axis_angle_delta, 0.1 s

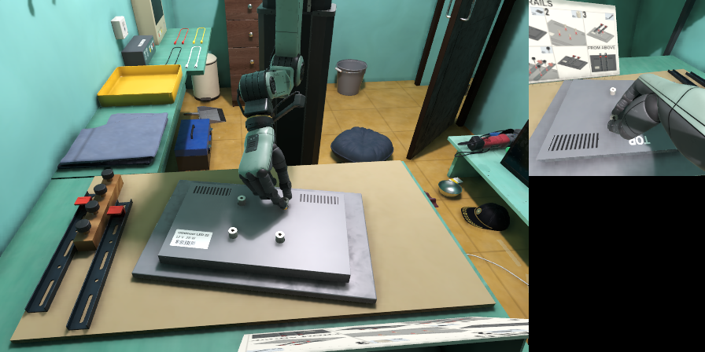R 570 67 81, 14 48 -87, 96 -29 0, 4, tips 19 39 148, 22 69 150, 8 54 76, -14 52 67. Base. Camera 1128 142 595, -76 -16 -62, -20 98 -1

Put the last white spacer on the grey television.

position: 0.0 0.2 -0.3; rotation: -0.95 0.31 0.00 1.6; gripper: 0.0; thumb: 0.1 1.3 -0.3; index: 0.2 -1.2 -0.4; middle: 0.0 -0.1 0.0; ring: 0.0 0.0 0.0
base: 0.0 0.0 0.0
